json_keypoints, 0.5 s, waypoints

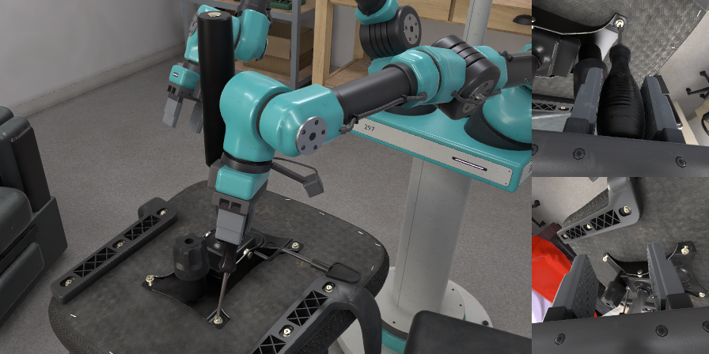R 713 -260 973, 48 -1 -88, -86 21 -47, 49. L 878 52 963, 24 -4 -97, 88 43 20, 34. Camera 1319 519 1450, -63 -57 -53, -67 74 0
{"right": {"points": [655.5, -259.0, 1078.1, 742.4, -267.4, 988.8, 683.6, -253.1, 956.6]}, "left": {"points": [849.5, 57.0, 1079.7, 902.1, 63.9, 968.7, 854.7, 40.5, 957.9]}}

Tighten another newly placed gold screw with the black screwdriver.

{"right": {"points": [655.5, -258.9, 1078.1, 742.3, -267.4, 988.8, 683.5, -253.0, 956.6]}, "left": {"points": [851.8, 58.5, 1074.8, 884.8, 62.8, 959.1, 875.2, 44.8, 957.5]}}
